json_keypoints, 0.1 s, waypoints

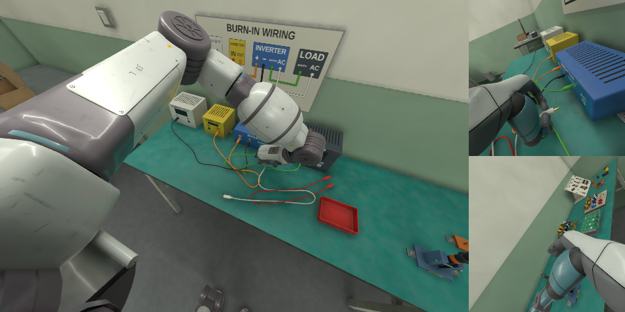R 361 -540 302, 87 45 -19, 43 -89 -13, 119, tips 21 -14 152, 30 130 154, 6 130 155. L 641 87 45, 19 2 -98, 8 -100 0, 0, tips 25 -45 133, 28 -71 136, 9 -56 78. Base. Head 26 51. Camera 191 33 624, 57 28 -77, 44 -90 0
{"right": {"points": [256.2, -594.0, 325.0, 331.4, -478.3, 310.9, 391.0, -602.7, 293.4], "thumb": [21.3, -13.6, 151.9], "index": [29.9, 129.6, 153.6], "middle": [5.7, 130.2, 154.5]}, "left": {"points": [618.0, 84.5, 163.1, 641.5, 76.9, 45.3, 639.9, 96.8, 45.3], "thumb": [24.9, -45.5, 132.9], "index": [28.0, -70.9, 136.0], "middle": [9.0, -55.5, 78.3]}, "base": [0.0, 0.0, 0.000], "head": [0.453, 0.886]}

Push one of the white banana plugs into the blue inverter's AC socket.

{"right": {"points": [255.5, -593.8, 325.1, 331.1, -478.5, 311.1, 390.2, -603.1, 293.6], "thumb": [21.2, -13.5, 151.9]}, "left": {"points": [624.8, 83.8, 159.3, 648.5, 76.1, 41.5, 646.8, 96.0, 41.5], "thumb": [27.2, -64.7, 121.5], "index": [31.1, -50.4, 122.7], "middle": [9.0, -55.6, 78.2]}, "base": [0.3, 0.0, -0.001], "head": [0.438, 0.882]}
